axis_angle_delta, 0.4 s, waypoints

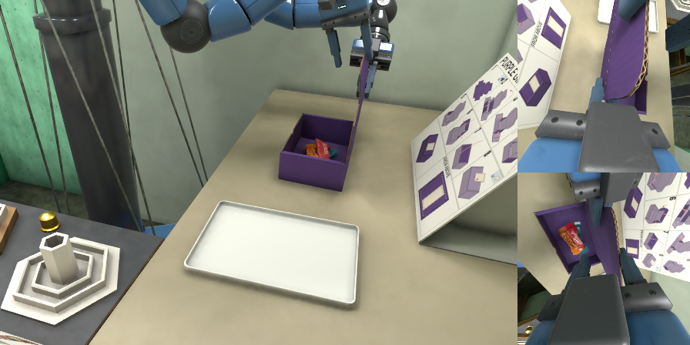R 532 43 258, 34 -1 -94, 94 -4 34, 56. L 567 97 168, -4 -72 -69, -100 5 1, 7. Base. Camera 546 -811 483, -20 82 -54, 96 26 4

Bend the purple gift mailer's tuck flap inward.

right position: -3.5 0.2 -2.5; rotation: -0.06 0.88 0.48 0.1; gripper: 5.5
left position: 0.0 0.0 0.0; rotation: 0.07 0.85 0.53 0.2; gripper: 0.0
base: 0.0 0.0 0.0
